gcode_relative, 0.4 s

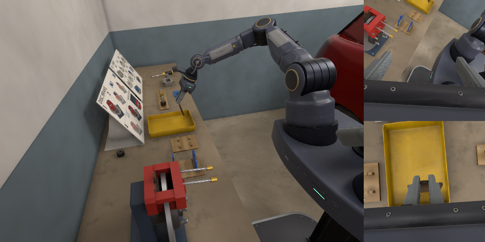R 427 -614 896, 50 -1 -86, -2 -100 -1, 13. L 299 163 1260, 10 -77 -63, -92 -31 24, 110. Base. Camera 566 319 1400, -13 -82 -56, -98 20 -7

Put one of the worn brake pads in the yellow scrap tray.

T1 G91 G1 X-1.9 Y-8.8 Z-4.8 A0.0 B0.4 C0.1 S0.5
